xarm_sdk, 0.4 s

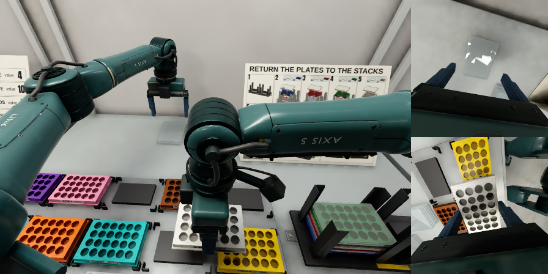R 279 86 102, 0 1 -100, -95 -30 0, 80. L 612 352 87, -2 1 -100, 31 -95 -2, 104. Base. Head 21 39. Camera 110 30 443, 73 27 -62, 35 -94 0
right.set_servo_cartesian([279.2, 85.6, 101.8, 180.0, 0.4, -72.4])
right.set_gripper_position(615)
left.set_servo_cartesian([612.0, 352.4, 86.7, -179.0, 0.9, 18.3])
left.set_gripper_position(803)
base.move(0.0, 0.0, 0.0)
head.move(20.6, 38.6)

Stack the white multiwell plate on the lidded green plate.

right.set_servo_cartesian([316.7, 2.1, 143.4, 179.8, 0.1, -72.5])
right.set_gripper_position(538)
left.set_servo_cartesian([620.5, 356.0, 66.1, -179.1, 0.6, 17.5])
base.move(-0.1, 0.0, 0.0)
